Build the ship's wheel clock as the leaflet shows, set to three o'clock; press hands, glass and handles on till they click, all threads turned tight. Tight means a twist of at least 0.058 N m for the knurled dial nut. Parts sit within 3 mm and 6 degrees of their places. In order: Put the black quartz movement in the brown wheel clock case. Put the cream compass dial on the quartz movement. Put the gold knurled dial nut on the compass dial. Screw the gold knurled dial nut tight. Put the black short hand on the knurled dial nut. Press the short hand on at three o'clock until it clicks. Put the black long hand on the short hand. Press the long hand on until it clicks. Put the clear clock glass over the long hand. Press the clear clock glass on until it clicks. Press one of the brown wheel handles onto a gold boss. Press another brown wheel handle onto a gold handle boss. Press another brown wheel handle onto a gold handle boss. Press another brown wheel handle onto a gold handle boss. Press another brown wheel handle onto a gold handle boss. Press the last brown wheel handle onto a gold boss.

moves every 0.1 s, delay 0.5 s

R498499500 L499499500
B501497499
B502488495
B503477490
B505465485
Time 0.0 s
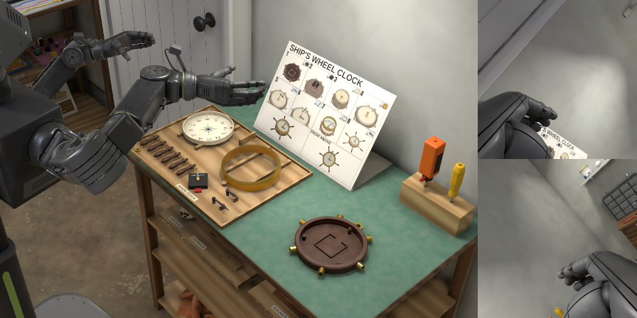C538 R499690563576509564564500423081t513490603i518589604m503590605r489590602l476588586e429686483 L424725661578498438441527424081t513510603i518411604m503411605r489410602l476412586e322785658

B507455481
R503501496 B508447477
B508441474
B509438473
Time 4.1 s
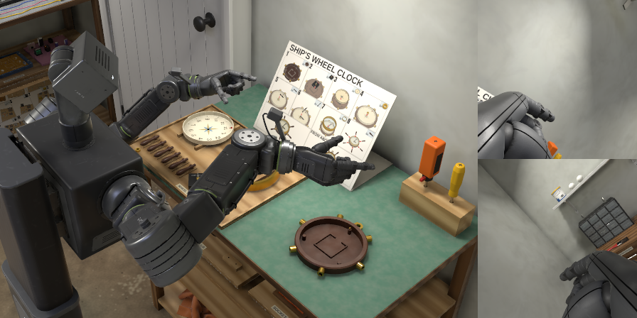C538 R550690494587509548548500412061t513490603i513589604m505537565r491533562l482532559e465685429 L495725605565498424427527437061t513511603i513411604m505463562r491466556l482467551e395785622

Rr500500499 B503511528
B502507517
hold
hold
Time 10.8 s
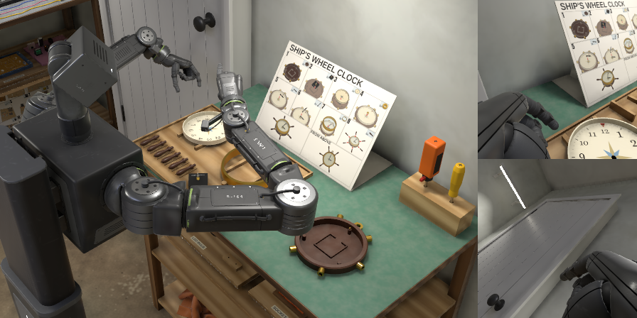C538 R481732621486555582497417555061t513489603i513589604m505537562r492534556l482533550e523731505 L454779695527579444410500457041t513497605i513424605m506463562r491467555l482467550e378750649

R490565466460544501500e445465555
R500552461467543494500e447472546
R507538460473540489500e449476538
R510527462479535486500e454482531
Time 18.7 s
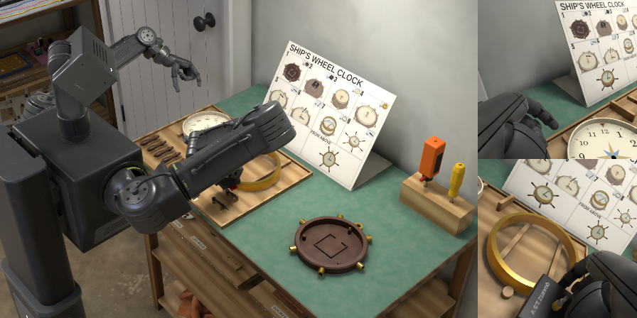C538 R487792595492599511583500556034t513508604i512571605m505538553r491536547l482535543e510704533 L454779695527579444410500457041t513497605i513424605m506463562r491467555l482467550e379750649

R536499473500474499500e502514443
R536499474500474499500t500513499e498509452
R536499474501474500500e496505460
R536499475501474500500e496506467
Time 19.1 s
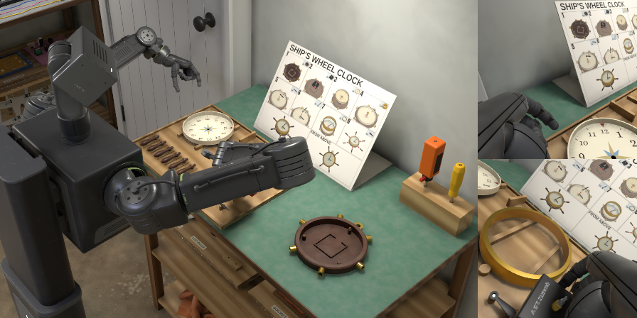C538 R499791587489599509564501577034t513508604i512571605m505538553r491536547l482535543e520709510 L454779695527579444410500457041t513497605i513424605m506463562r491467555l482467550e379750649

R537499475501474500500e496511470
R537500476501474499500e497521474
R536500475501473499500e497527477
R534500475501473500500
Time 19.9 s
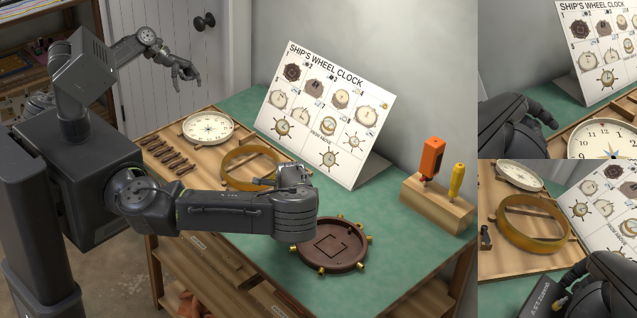C538 R522792571486599501513501599034t512508604i512571605m505538553r491536547l482535543e521717480 L454779695527579444410500457041t513497605i513424605m506463562r491467555l482467550e379750649

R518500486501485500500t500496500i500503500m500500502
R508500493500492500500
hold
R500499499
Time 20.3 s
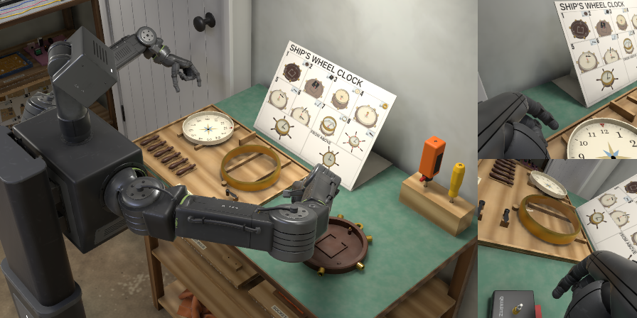C538 R533792563486599497484501599022t512516604i513564605m505537558r492534551l482534546e520725476 L454779694527579444410500457041t513497605i513424605m506463562r491467555l482467550e379750649

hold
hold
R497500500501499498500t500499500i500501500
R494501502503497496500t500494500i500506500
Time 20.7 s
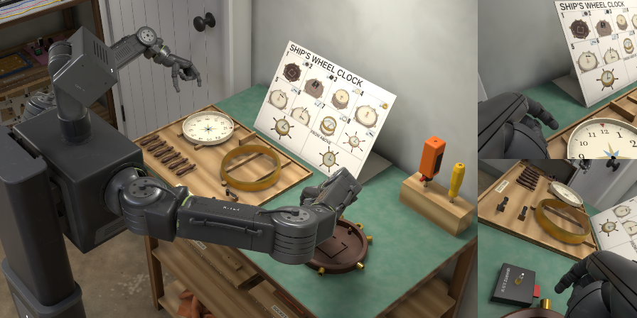C538 R539793559487599496468500595030t512510605i513569605m505537562r492534555l482533550e520728477 L454779695527579444410500457041t513497605i513424605m506463562r491467555l482467550e379750649

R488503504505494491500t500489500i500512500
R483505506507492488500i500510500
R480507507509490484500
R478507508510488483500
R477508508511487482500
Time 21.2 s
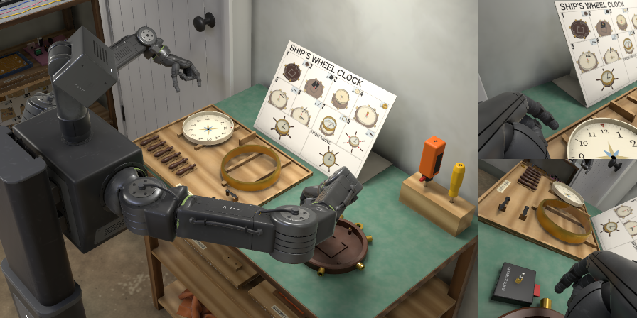C538 R539793559487599495467500594031t512509605i513569605m505536562r492534555l482533550e521728478 L454779695527579444410500457041t513497605i513424605m506463562r491467555l482467550e379750649

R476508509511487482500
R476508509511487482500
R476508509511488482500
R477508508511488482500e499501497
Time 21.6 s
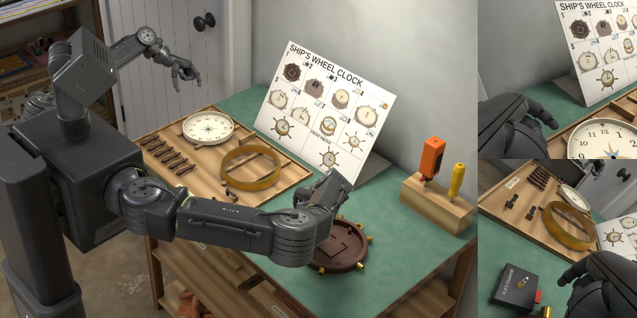C538 R535794561498600501460498592047t512499605i513580605m505536562r492534555l482533550e520728475 L454779695527579444410500457041t513497605i513424605m506463562r491467555l482467550e379750649

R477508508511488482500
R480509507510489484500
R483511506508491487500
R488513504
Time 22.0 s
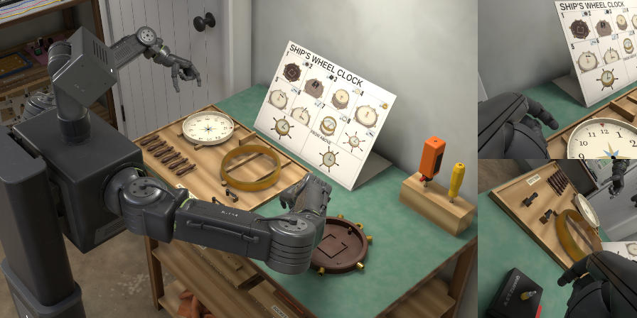C538 R529797564517598514447497585048t512498605i513580605m505536562r492534555l482533550e519729472 L454779694527579444410500457041t513497605i513424605m506463562r491467555l482467550e379750649

R492514503503497496500
R493511503
R492508504
R491504505
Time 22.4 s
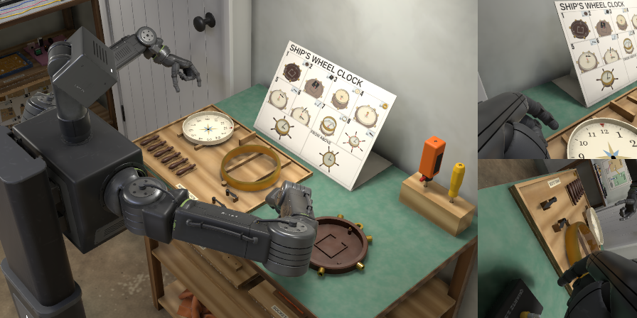C538 R523799567533590528437499577048t512498605i513580605m505536562r492534555l482533550e518730471 L454779694527579444410500457041t513497605i513424605m506463562r491467555l482467550e379750649

R490501506
R490500507
R490499506
hold
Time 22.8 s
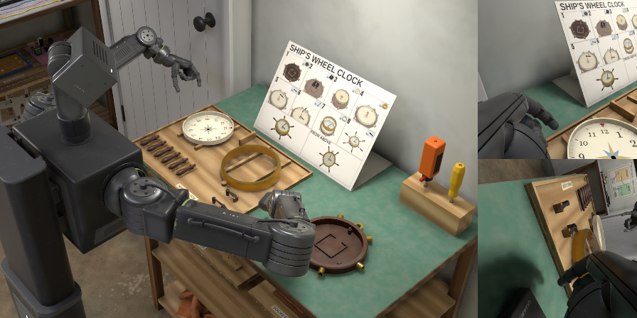C538 R520804569537587533433500574048t512498605i513580605m505536562r492534555l482533550e519731472 L454779695527579444410500457041t513497605i513424605m506463562r491467555l482467550e379750649

R497498499
R503497492
R508496486
R510496485
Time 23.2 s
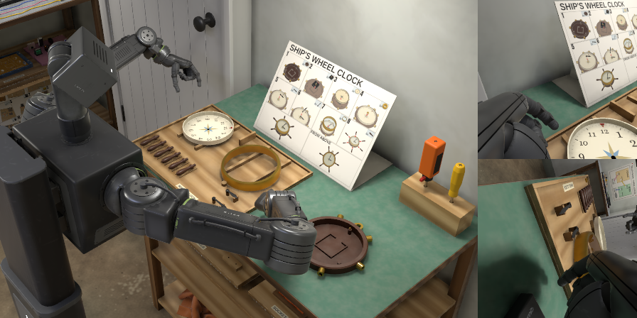C538 R517805571537587534433500574048t512498605i513580605m505536562r492534555l482533550e519732474 L454779695527579444410500457041t513497605i513424605m506463562r491467555l482467550e379750649

R509497487
R505498492
hold
hold
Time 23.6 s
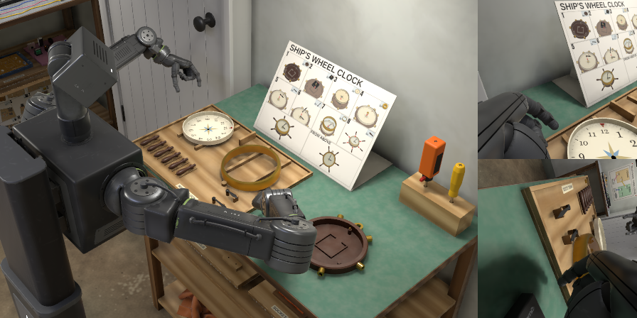C538 R516804571537587534433500574048t512498605i513580605m505536562r492534555l482533550e519732474 L454779695527579444410500457041t513497605i513424605m506463562r491467555l482467550e379750649

hold
hold
hold
hold
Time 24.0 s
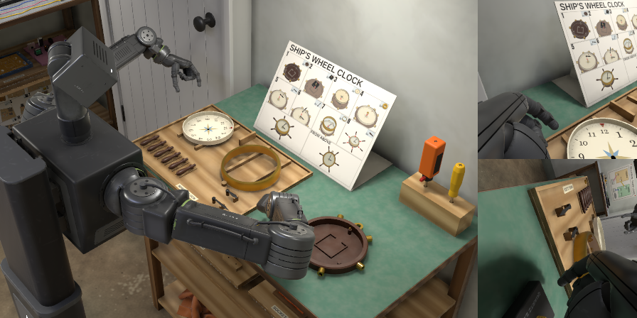C538 R519803567537586534433500574048t512498605i513580605m505536562r492534555l482533550e518731470 L454779694527579444410500457041t513497605i513424605m506463562r491467555l482467550e379750649

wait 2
R501501499500501500500e501498502
R502503498500503500500e501499503
R503506498500504500500e501500502
R503508498500504500500e501502502
R502510498e502501505
R500510498e502501505
R499508499e502501505
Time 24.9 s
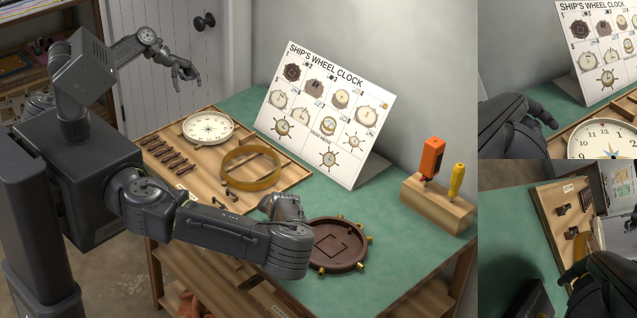C538 R519803567537587533433500574048t512498605i513580605m505536562r492534555l482533550e518731470 L454779695527579444410500457041t513497605i513424605m506463562r491467555l482467550e379750649

R499505499e501503504
R500503499
hold
hold
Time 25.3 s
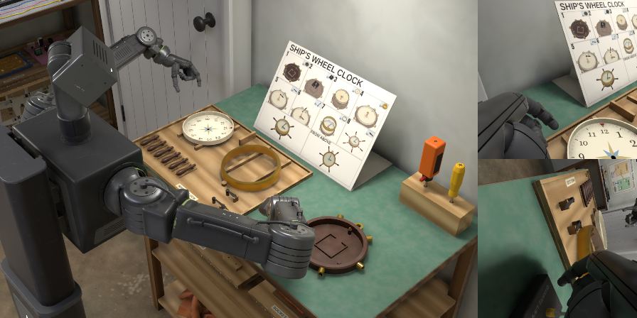C538 R521806566538587532436500577048t512498605i513580605m505536562r492534555l482533550e518731471 L454779695527579444410500457041t513497605i513424605m506463562r491467555l482467550e379750649

R499500500t500502500i500498500
Rt500507500i500492500
Rt500509500i500492500
Rt500504500i500496500m500500499
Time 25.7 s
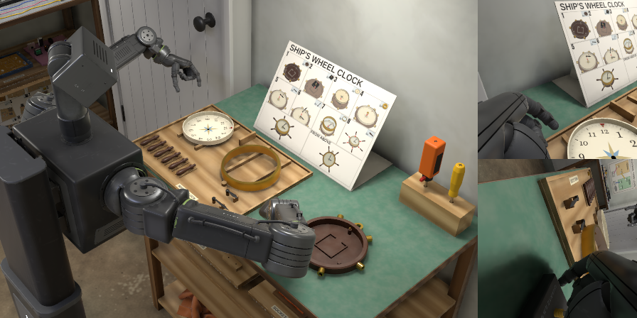C538 R521808566539587532436500577048t512498605i513580605m505536562r492534555l482533550e518732471 L454779695527579444410500457041t513497605i513424605m506463562r491467555l482467550e379750649

Rt500509500i500492500m500500497r500500498l500500498
Rt501512500i501488500
Rm500500497r500500497
Rt501512499i501489499m500500497l500500498
Rr500500498
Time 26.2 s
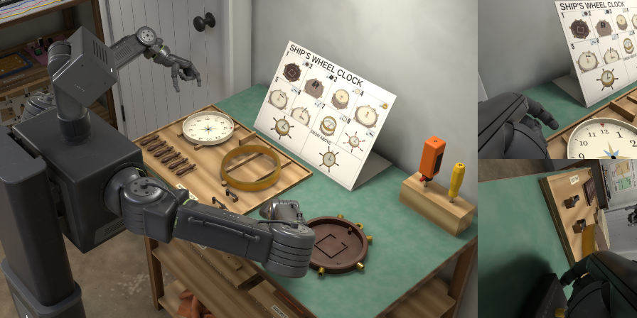C538 R521808566539587532436500577039t512504605i513574606m505536562r492534555l482533550e518732472 L454779695527579444410500457041t513497605i513424605m506463562r491467555l482467550e379750649

Rm500500497r499500498l501500498
Rr499500498l501501498
hold
Rm500500498r500501498l500500498
R499498499
R500493498
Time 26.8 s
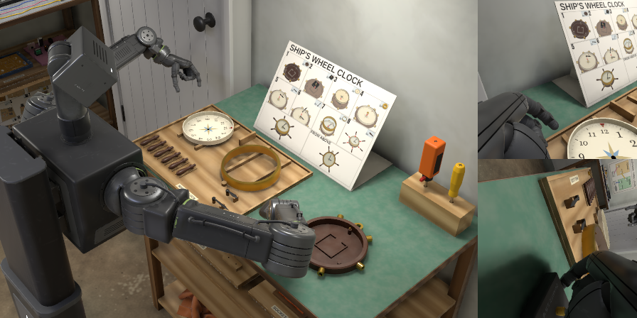C538 R521808566539587532436500577034t513507605i513571605m505537557r492534552l482533547e518732472 L454779695527579444410500457041t513497605i513424605m506463562r491467555l482467550e379750649

R502486497m500501499r500501498l500501499
R505473496
R510463494
R520459488
R531463481
R544474473
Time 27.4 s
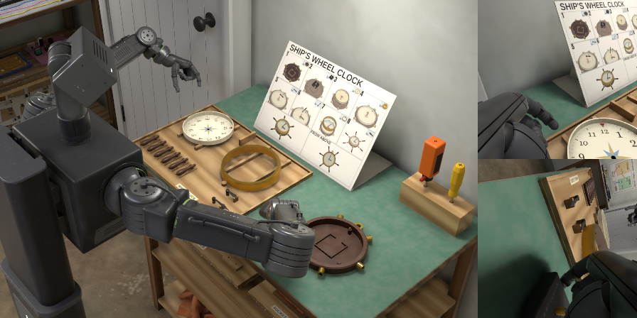C538 R521808566539587532436500577034t513507605i513571605m505537554r492534549l482533544e518732471 L454779695527579444410500457041t513497605i513424605m506463562r491467555l482467550e379750649

R553485468501499501500
R556499466
R554510468502499501500
R544521474
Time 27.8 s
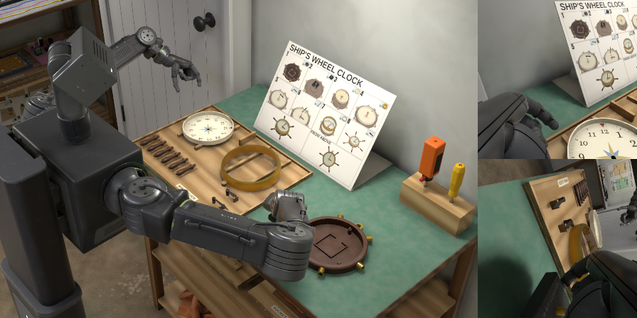C538 R524799565539587532436500577034t513507605i513571605m505538553r492535547l482535543e517729467 L454779695527579444410500457041t513497605i513424605m506463562r491467555l482467550e379750649

R534528480
R522527486
R514522491
R507513495
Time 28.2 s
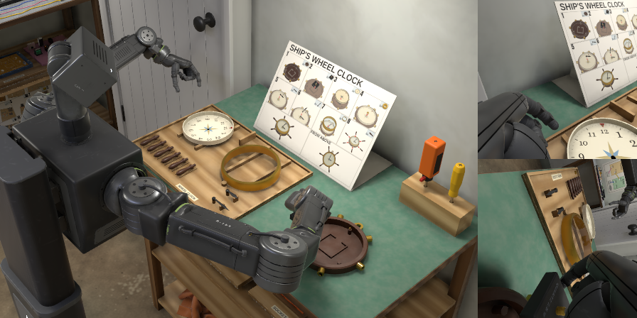C538 R539793556538587532436500577034t513507605i513571605m505538553r492535547l482535543e513729460 L454779694527579444410500457041t513497605i513424605m506463562r491467555l482467550e379750649

hold
hold
hold
hold
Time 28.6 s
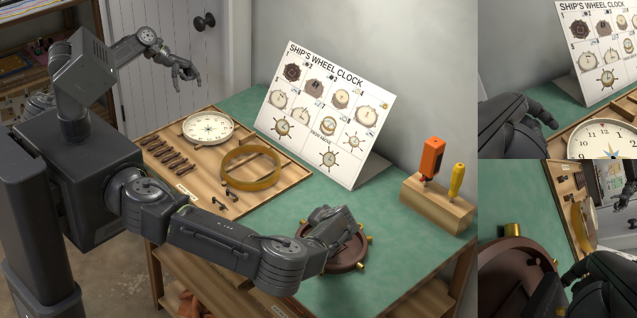C538 R550799550537587534435498576034t513507605i513571605m505538553r492535547l482535543e514733462 L454779694527579444410500457041t513497605i513424605m506463562r491467555l482467550e379750649

R499501499499500500500e504497506
R499503500498499501500e503498506
R500505500497498501500e504499508
R500506500497498501500e505501510
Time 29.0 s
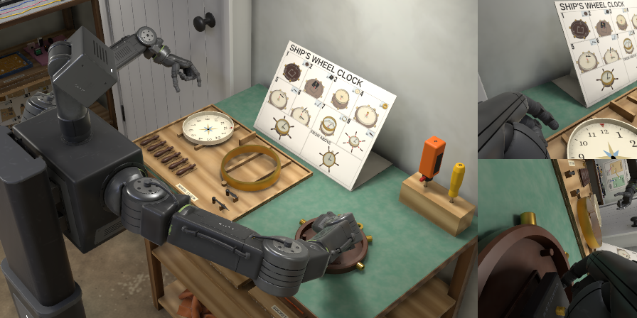C538 R553803548537587534435498576034t513507605i513571605m505538553r492535547l482535543e514734463 L454779694527579444410500457041t513497605i513424605m506463562r491467555l482467550e379750649

R500505500
R500503500
R499502500
R498501500
hold
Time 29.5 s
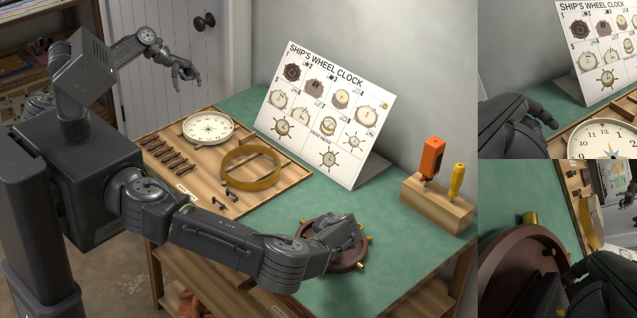C538 R553804548536587532435499576034t513507605i513571605m505538553r492535547l482535543e515733464 L454779694527579444410500457041t513497605i513424605m506463562r491467555l482467550e379750649

R498501499
hold
R499501499
hold
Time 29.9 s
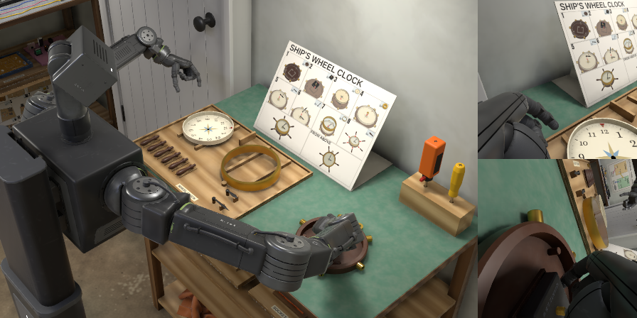C538 R554806548536588531434500575034t513507605i513571605m505538553r492535547l482535543e516733465 L454779694527579444410500457041t513497605i513424605m506463562r491467555l482467550e379749649

hold
hold
R500500501
R500501501
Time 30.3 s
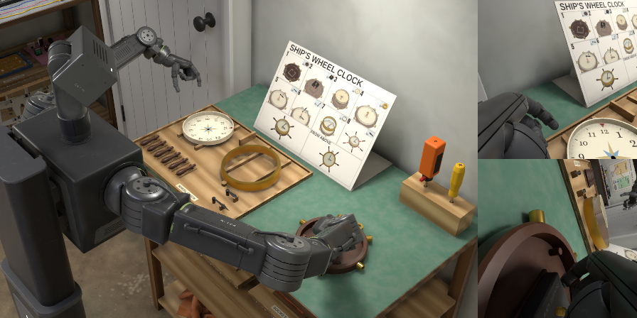C538 R553806548536588531434500575034t513507605i513571605m505538553r492535547l482535543e516734465 L454779694527579444410500457041t513497605i513424605m506463562r491467555l482467550e379749649

R499502500
R498502499
hold
R499501500
R500501500
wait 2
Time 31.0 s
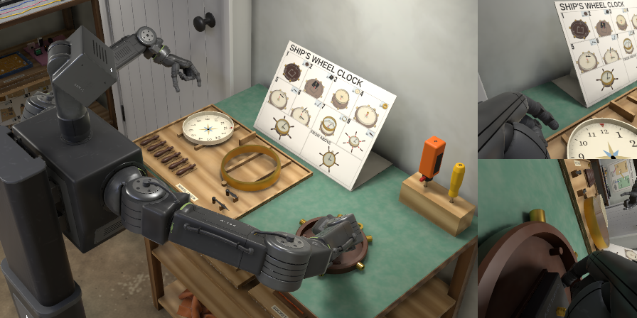C538 R553807548536588531434500575035t513507605i513571605m505538553r492535547l482535543e516734465 L454779694527579444410500457041t513497605i513424605m506463562r491467555l482467550e379749649

hold
R499499500
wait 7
Rt500508500i501493500r500501500
Rt500502500i500498500r500501500
Rt500499500i500501500r500499500
Rt500499500i500501500r500499500
Rt500498500i500502500
Rt500498500i500503500
Rt500494500i500507500m500500502r500500501l500500501
Rm500499505r500499503
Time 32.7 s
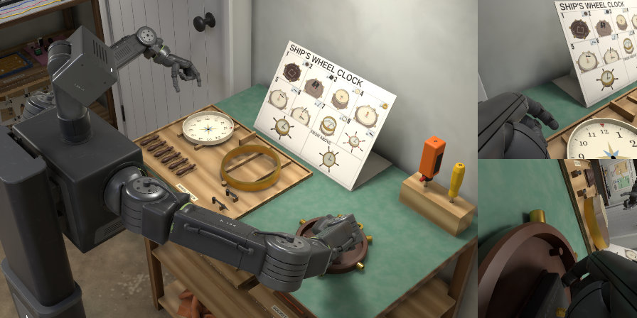C538 R553807548536588531434500575037t512505604i513572605m505538553r492535548l482535543e516734465 L454779694527579444410500457041t513497605i513424605m506463562r491467555l482467550e379749649

Rt500497500i500503500m500500505l500499504
Rm500500505r500499505l500499503
Rm500500504r500500504
Rm500499503r500500503l500500501
Rm500500502r500500502l500500501
Rr500500502l500500501
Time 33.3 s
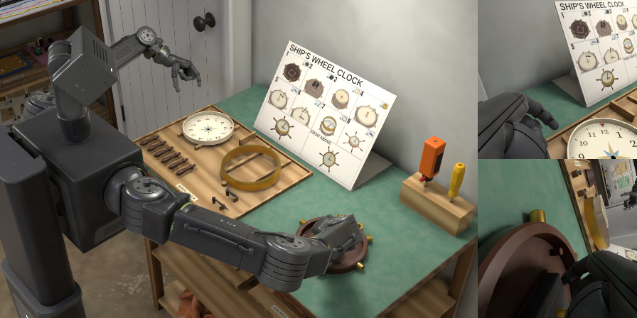C538 R553807548536588531434500575046t512499604i513579605m505537556r492534549l482534544e516734465 L454779694527579444410500457041t513497605i513424605m506463562r491467555l482467550e379749649

Rm500500501l501499503
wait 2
Rt500503500i500497500
Rt500509500i500495500
Rt500510500i500495500
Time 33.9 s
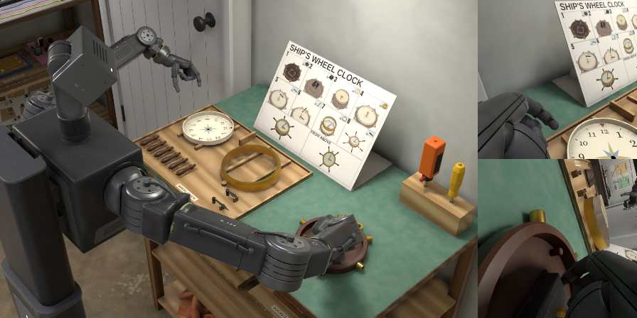C538 R553807548536588531434500575046t512499605i513579605m505537562r492534555l482533548e516734465 L454779694527579444410500457041t513497605i513424605m506463562r491467555l482467550e379749649

Rt500504500i500495500
Rt501499500i500499500
Rt501503500i500496500m500500499r500500499l500500499
Rt501509500i501491500m500500497r500500498l500500498
Rt501513500i501487500r500500497
Rm500500497l501500498
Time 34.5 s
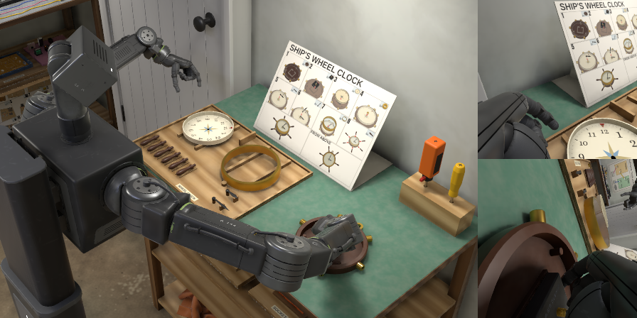C538 R553807548536588531434500575037t512506604i513574605m505537562r492534556l482533550e516734465 L454779694527579444410500457041t513497605i513424605m506463562r491467555l482467550e379749649

R500501500t501513499i501488499m500500497r500500498l501500498
R501502500r500500498
R501502501t501513499m500500497r500500498l500500498
R501502501r500500498l500500498
hold
R500502500m500500498r500500498l500501498
